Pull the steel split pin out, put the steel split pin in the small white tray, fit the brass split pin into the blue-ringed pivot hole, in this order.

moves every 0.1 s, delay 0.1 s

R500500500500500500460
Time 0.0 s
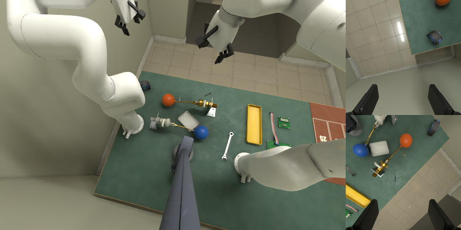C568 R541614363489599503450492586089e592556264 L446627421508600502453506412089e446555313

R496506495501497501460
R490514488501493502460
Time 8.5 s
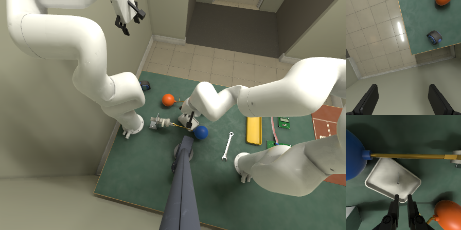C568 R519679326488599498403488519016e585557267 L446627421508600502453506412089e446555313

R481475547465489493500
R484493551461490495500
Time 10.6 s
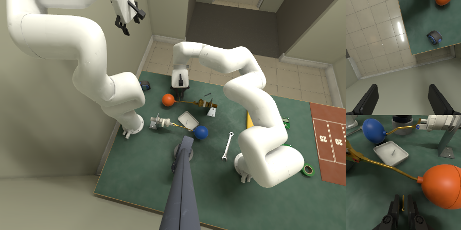C568 R510691355502567426400500497016e564614320 L446627421508600502453506412089e446555313

hold
R500502500500500500492
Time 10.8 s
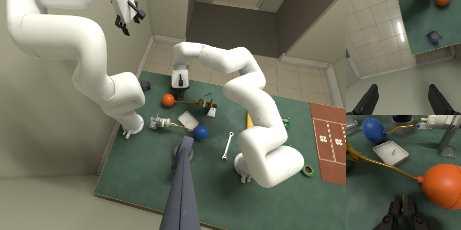C568 R510691355502567426400500497016e564614320 L446627421508600502453506412089e446555313

R500502500500500500492
R500502500500500500492
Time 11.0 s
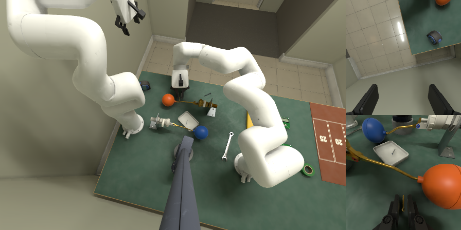C568 R510691355502567426400500497012e563614320 L446627421508600502453506412089e446555313

R500502500500500500494
R500502499500500500494
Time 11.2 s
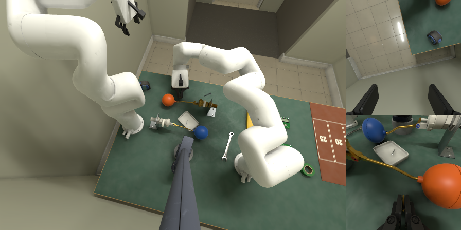C568 R510691355502567426400500497003e563614320 L446627421508600502453506412089e446555313

hold
hold
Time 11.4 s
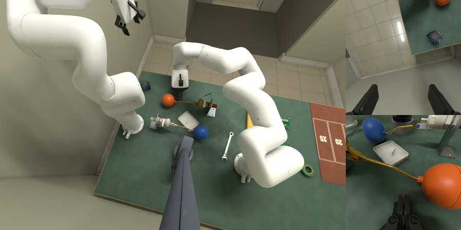C568 R510691355502567426400500497002e564614320 L446627421508600502453506412089e446555313

hold
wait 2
R499488498500501500500
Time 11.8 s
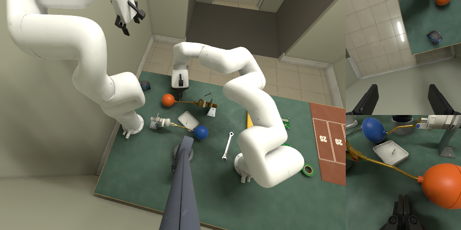C568 R510691355502567426400500497002e564614320 L446627421508600502453506412089e446555313

R496473495500502500500
R491457487501506501500
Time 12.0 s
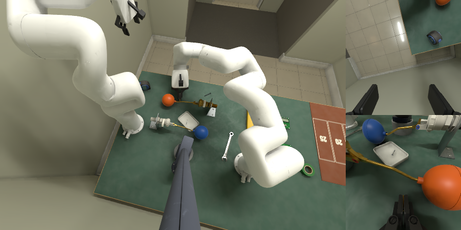C568 R510688354501567426400500499002e564610319 L446627421508600502453506412089e446555313

R486454476501509501500
R487465460500511500500e512436473
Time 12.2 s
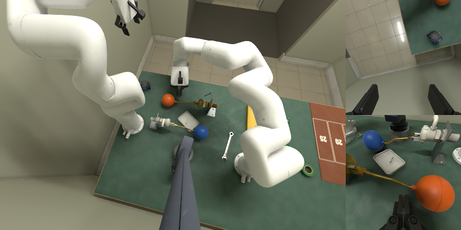C568 R508679350497567426400499504002e566600316 L446627421508600502453506412089e446555313

R490477450500511500500e512439466
R494490443500510500500e512445464
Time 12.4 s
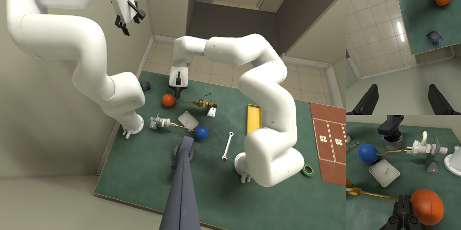C568 R505673341492568427401499511002e568588310 L446627421508600502453506412089e446555313

R497498441499509500500e512455465
R496501444499507500500
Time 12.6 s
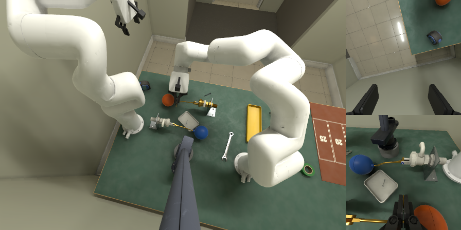C568 R504673330487567427401500517002e571579304 L446627421508600502453506412089e446555313

R496503450500505500500
R496503463500503500500
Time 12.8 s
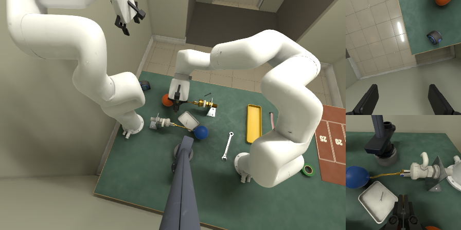C568 R504673321484567427402500521002e572574298 L446627421508600502453506412089e446555313

R497503474
R498502487
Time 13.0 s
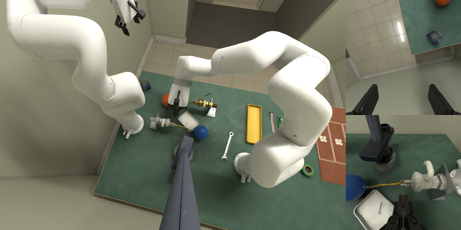C568 R503674315484567428402500522002e573572296 L446627421508600502453506412089e446555313

R499501494
hold
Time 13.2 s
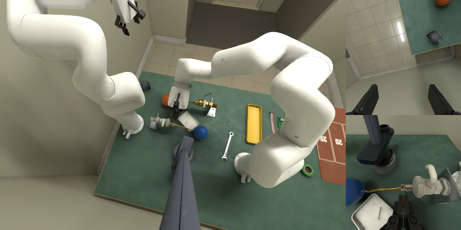C568 R503674314484567428402500522002e573571295 L446627421508600502453506412089e446555313

hold
hold
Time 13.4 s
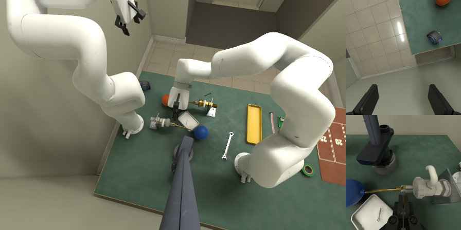C568 R503674313484567428402500522002e573571295 L446627421508600502453506412089e446555313

R500500499
R499500497
R499500495
R499500494
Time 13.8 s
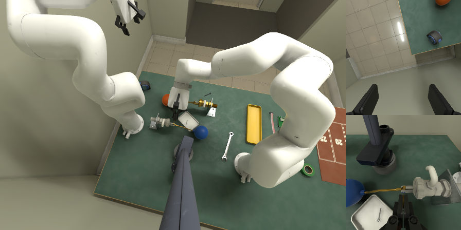C568 R503674313484567427402500522002e573571295 L446627421508600502453506412089e446555313

R499500496
R499500497
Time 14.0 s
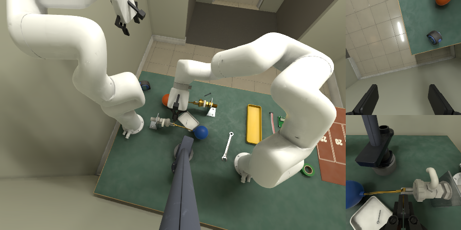C568 R503674312484567428402500522002e573570294 L446627421508600502453506412089e446555313

hold
hold
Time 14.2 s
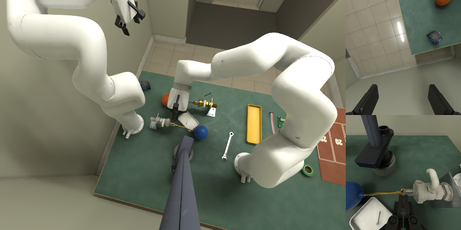C568 R502674311484567427402500522002e573570294 L446627421508600502453506412089e446555313

hold
R500500499
R500500497
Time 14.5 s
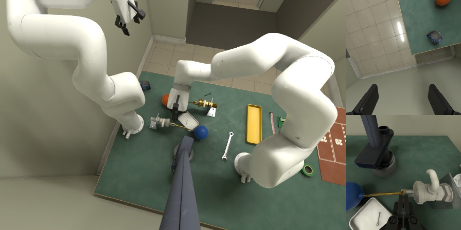C568 R502674311484567427402500522002e573570294 L446627421508600502453506412089e446555313

hold
R499500497
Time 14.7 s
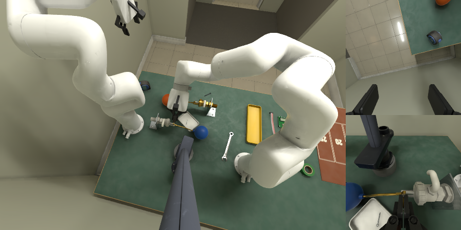C568 R502674310484567427402500522002e573570294 L446627421508600502453506412089e446555313

hold
R500500499500500500510
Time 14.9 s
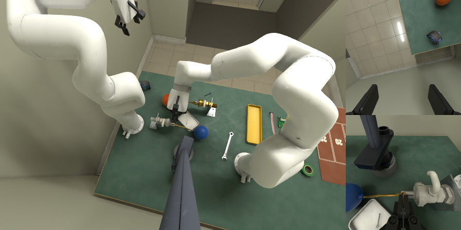C568 R502674310484567427402500522002e573570294 L446627421508600502453506412089e446555313

R500500499500500500507
hold
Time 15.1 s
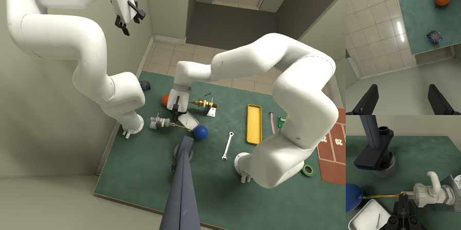C568 R502674310484567427402500522004e573570293 L446627421508600502453506412089e446555313

hold
hold
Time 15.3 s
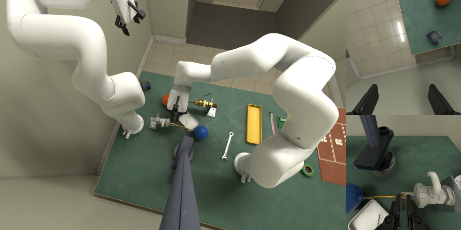C568 R502674310484567427402500522013e573570293 L446627421508600502453506412089e446555313

hold
R500500501502501500500
R501500505512503502500
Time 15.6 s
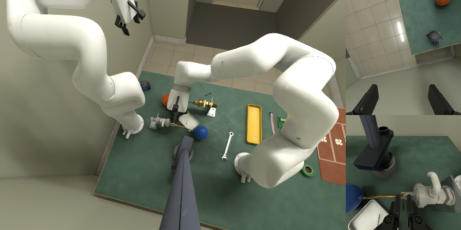C568 R502674310484567427402500522013e573570293 L446627421508600502453506412089e446555313

R502501508523504505500
R503501510532506507500
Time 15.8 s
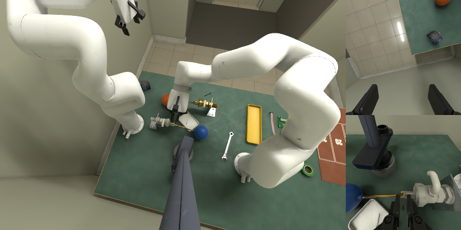C568 R502674311481573434403496524013e576566288 L446627421508600502453506412089e446555313

R504503510536507508500
R504503510538508508500
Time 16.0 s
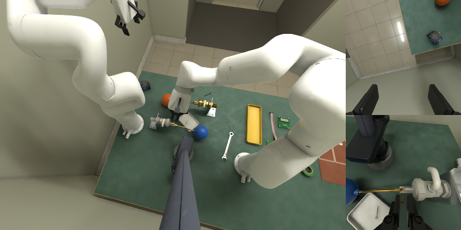C568 R503675313475584451404486526013e580560278 L446627421508600502453506412089e446555313

R504505509537507508500
R504505507535507508500
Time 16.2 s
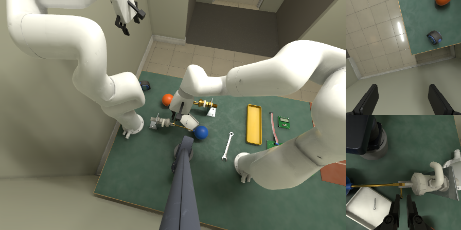C568 R503675315468591474407475526013e583557269 L446627421508600502453506412089e446555313

R503505507532506508487
R503503504522504505500
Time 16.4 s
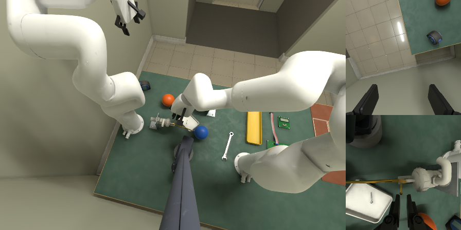C568 R504676316463593495409465523013e585556264 L446627421508600502453506412089e446555313

R503502502
hold
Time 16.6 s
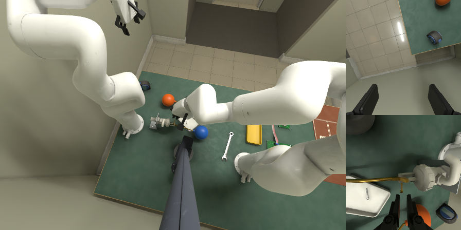C568 R504677317460591508411459520012e585556263 L446627421508600502453506412089e446555313

hold
hold
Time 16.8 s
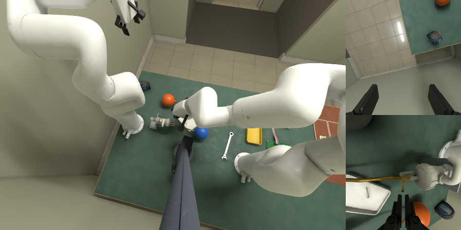C568 R505677317460591509411459520000e585556263 L446627421508600502453506412089e446555313

hold
R499500496
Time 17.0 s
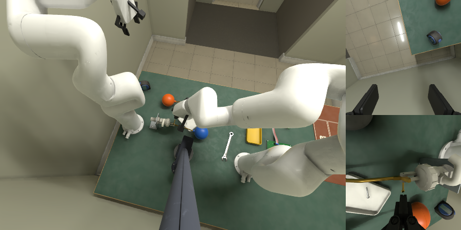C568 R505677317460591509411459520000e585556263 L446627421508600502453506412089e446555313

R498500493
R497500489
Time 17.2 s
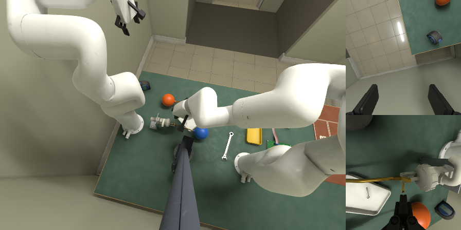C568 R504677316460591509411459520000e585556262 L446627421508600502453506412089e446555313

R498500489
R497500488500500500500
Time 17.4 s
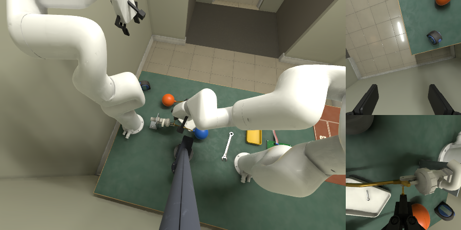C568 R504677315460591509411459520000e585556261 L446627421508600502453506412089e446555313

R497501489
R498501492
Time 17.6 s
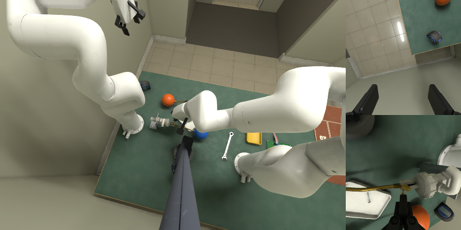C568 R504677313460591510411459520000e585556261 L446627421508600502453506412089e446555313

R499501495
hold
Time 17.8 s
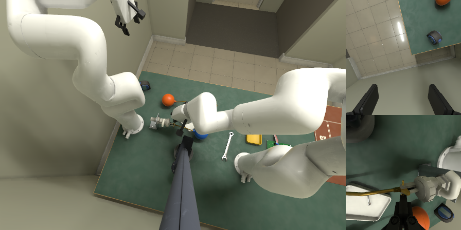C568 R503677311460591509411459520000e585556261 L446627421508600502453506412089e446555313

R500500498
hold
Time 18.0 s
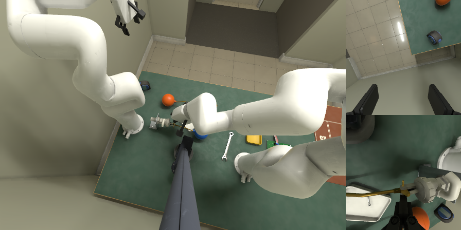C568 R503677311460591510411459520000e585556261 L446627421508600502453506412089e446555313

hold
R502495509
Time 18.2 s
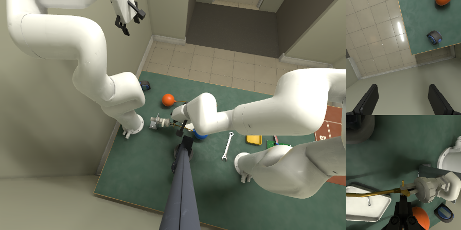C568 R503677311460591510411459520000e585556260 L446627421508600502453506412089e446555313

R505487520499500500540
R506471530500500501540
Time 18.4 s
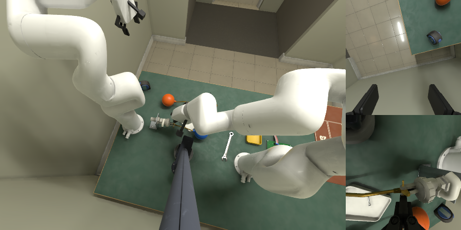C568 R504676313460591509411459520000e586556260 L446627421508600502453506412089e446555313

R506459529500500500540
R505449523500500500540
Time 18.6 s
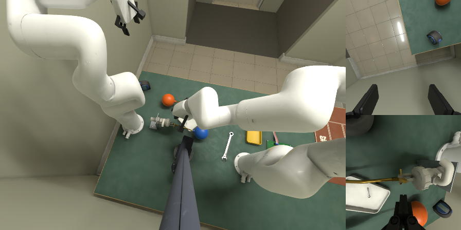C568 R505670318459591509411458520003e589555257 L446627421508600502453506412089e446555313

R506449518499500500540
R503454512499500500540
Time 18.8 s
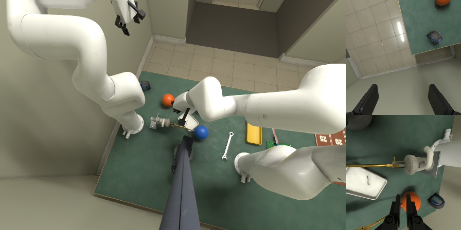C568 R506661323460591510411458520020e593555252 L446627421508600502453506412089e446555313

R502462510500500500540
R501478504500500499540
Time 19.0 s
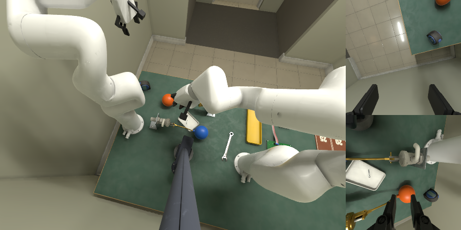C568 R506652325459591509411458520038e595555248 L446627421508600502453506412089e446555313

R501490502500500500540
R500499500499500500538
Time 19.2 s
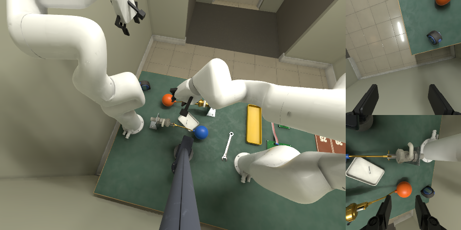C568 R507648326460591510411459520055e596555247 L446627421508600502453506412089e446555313

hold
hold
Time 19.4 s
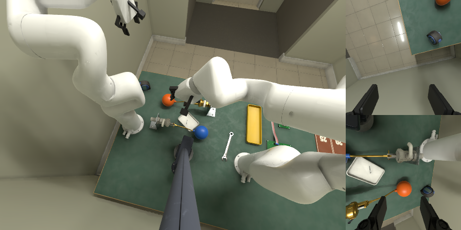C568 R506648325459591509411458520073e596555247 L446627421508600502453506412089e446555313

hold
hold
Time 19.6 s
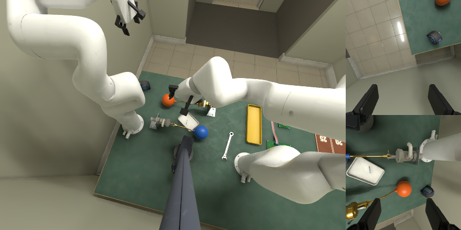C568 R506648325459591509411458520089e596555247 L446627421508600502453506412089e446555313

hold
hold
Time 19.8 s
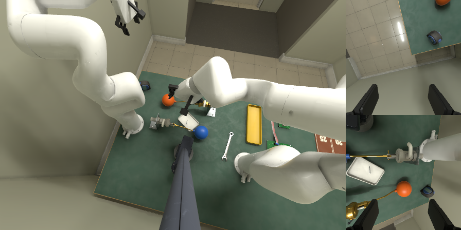C568 R506648325459591509411458520089e596555247 L446627421508600502453506412089e446555313

hold
hold
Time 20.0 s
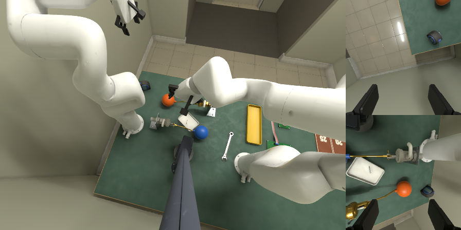C568 R506648325459591509411458520089e596555247 L446627421508600502453506412089e446555313

hold
hold
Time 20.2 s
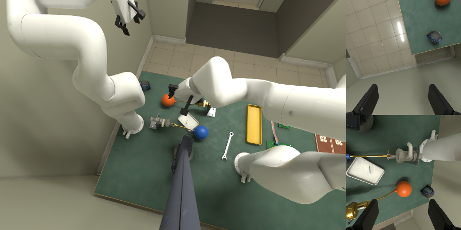C568 R506648325459591509411458520089e596555247 L446627421508600502453506412089e446555313

hold
hold
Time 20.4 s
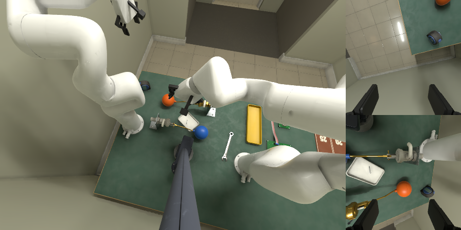C568 R506648325459591509411458520089e596555247 L446627421508600502453506412089e446555313

done
